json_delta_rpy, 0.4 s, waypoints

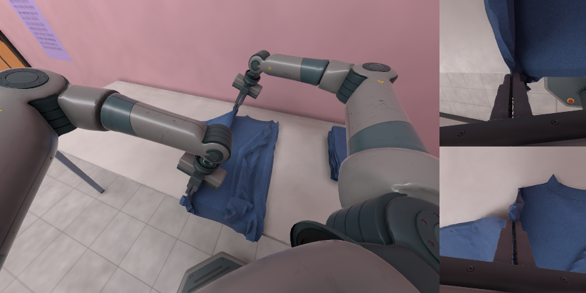R 740 -408 919, 35 14 -93, -68 -65 -35, 4. L 395 -43 869, 18 32 -93, -67 -65 -36, 3. Base. Head -24 46. Camera 129 -36 1344, 63 -28 -72, -41 -91 0

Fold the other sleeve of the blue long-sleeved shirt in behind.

{"right": {"position": {"x": -39.8, "y": -38.8, "z": -21.9}, "rotation": {"roll": 4.9, "pitch": -4.5, "yaw": -0.2}, "grip": 0.04}, "left": {"position": {"x": -14.9, "y": -15.3, "z": -8.1}, "rotation": {"roll": 5.9, "pitch": -3.3, "yaw": 0.8}, "grip": 0.00}, "base": {"forward": -0.1, "left": -0.1, "turn_left": 0.0}}
